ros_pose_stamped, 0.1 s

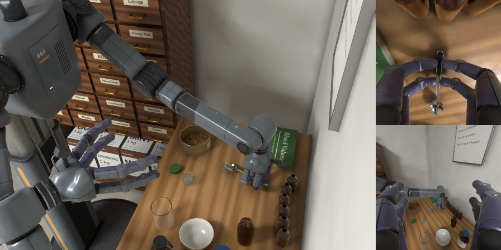R 510 -285 512, 50 86 -7, 87 -50 5, 151, tips 22 -87 176, 22 87 176, -22 87 176, -22 -87 176. L 765 96 10, 1 0 -100, -25 -97 0, 6, tips 22 14 155, 22 -11 156, -22 -12 156, -22 12 155. Camera 848 -766 1094, -27 68 -68, 95 31 -6
right_pose: {position: {x: 0.5103, y: -0.2852, z: 0.5115}, orientation: {x: -0.624, y: -0.381, z: -0.599, w: 0.326}}
right_gripper: {position: 0.1513}
right_thumb: {thumb_x: 0.0221, thumb_y: -0.0874, thumb_z: 0.1760}
right_index: {index_x: 0.0221, index_y: 0.0872, index_z: 0.1761}
right_middle: {middle_x: -0.0221, middle_y: 0.0872, middle_z: 0.1761}
right_ring: {ring_x: -0.0221, ring_y: -0.0872, ring_z: 0.1761}
left_pose: {position: {x: 0.7653, y: 0.0959, z: 0.0096}, orientation: {x: -0.992, y: 0.126, z: -0.003, w: 0.002}}
left_gripper: {position: 0.0056}
left_thumb: {thumb_x: 0.0221, thumb_y: 0.0136, thumb_z: 0.1554}
left_index: {index_x: 0.0221, index_y: -0.0112, index_z: 0.1557}
left_middle: {middle_x: -0.0221, middle_y: -0.0122, middle_z: 0.1557}
left_ring: {ring_x: -0.0221, ring_y: 0.0123, ring_z: 0.1554}

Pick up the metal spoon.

right_pose: {position: {x: 0.5102, y: -0.2851, z: 0.5116}, orientation: {x: -0.624, y: -0.381, z: -0.599, w: 0.326}}
left_pose: {position: {x: 0.7652, y: 0.0967, z: 0.0224}, orientation: {x: -0.992, y: 0.126, z: -0.002, w: 0.002}}
left_gripper: {position: 0.0000}
left_thumb: {thumb_x: 0.0221, thumb_y: 0.0120, thumb_z: 0.1543}
left_index: {index_x: 0.0221, index_y: -0.0073, index_z: 0.1538}
left_middle: {middle_x: -0.0221, middle_y: -0.0088, middle_z: 0.1541}
left_ring: {ring_x: -0.0221, ring_y: 0.0086, ring_z: 0.1529}
